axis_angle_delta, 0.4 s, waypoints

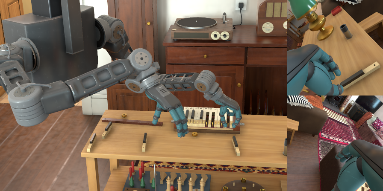R 587 -61 345, 0 0 -100, 100 0 0, 96, tips 15 -12 123, 21 106 124, 4 106 125, -13 107 122. L 480 496 94, 1 0 -100, -79 -62 -1, 19, tips 15 -29 125, 24 -64 126, 7 -64 126, -10 -40 66. Base. Camera 1409 -1121 1019, -60 69 -39, 76 64 -4

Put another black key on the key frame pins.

right position: 0.0 0.0 0.0
left position: 4.6 -1.9 -3.4; rotation: -0.28 0.11 0.95 0.7; gripper: 2.0; thumb: 0.0 0.0 0.0; index: 0.0 0.0 0.0; ring: 0.0 -0.1 0.0
